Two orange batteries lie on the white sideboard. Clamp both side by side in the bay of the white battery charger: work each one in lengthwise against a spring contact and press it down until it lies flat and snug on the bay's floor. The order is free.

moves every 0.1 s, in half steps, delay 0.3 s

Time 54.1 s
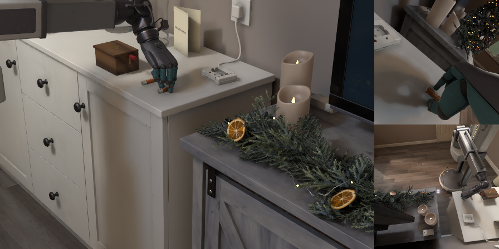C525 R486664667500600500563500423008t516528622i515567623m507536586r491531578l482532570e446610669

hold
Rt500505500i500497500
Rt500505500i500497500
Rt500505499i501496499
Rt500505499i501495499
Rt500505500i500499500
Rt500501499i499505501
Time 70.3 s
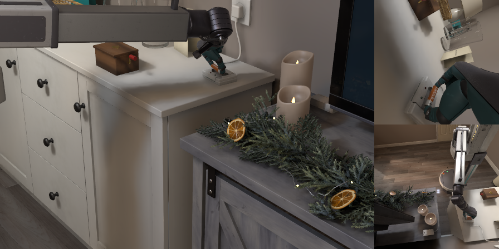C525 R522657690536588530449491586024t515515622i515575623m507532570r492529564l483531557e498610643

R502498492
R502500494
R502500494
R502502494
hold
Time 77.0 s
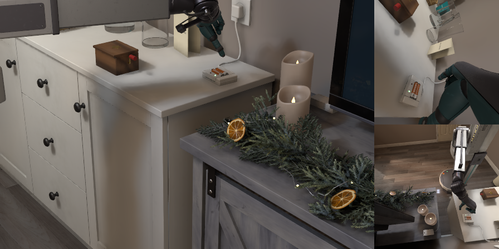C525 R521637679543588520473492596058t515495622i516599620m506536587r492532578l482532570e486592634

done
